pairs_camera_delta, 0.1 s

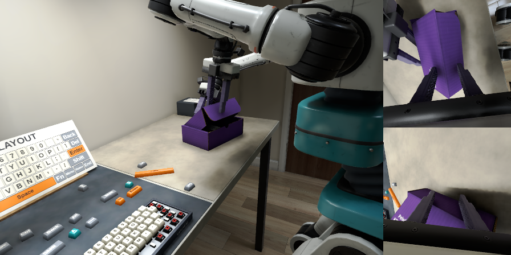R 34 -13 1011, -37 92 -11, 60 32 73, 60. L 89 -77 879, -8 89 44, 70 36 -61, 49. Base. Camera 367, -4 -94 -33

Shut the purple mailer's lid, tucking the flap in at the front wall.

R: position x=+0 y=+0 z=+0 rotation rx=+0.0 ry=+0.0 rz=-0.1 | L: position x=+0 y=+14 z=+5 rotation rx=+4.8 ry=-1.7 rz=+4.3 grip=-5 | base forward=+0 left=+0 turn_left=+0.0
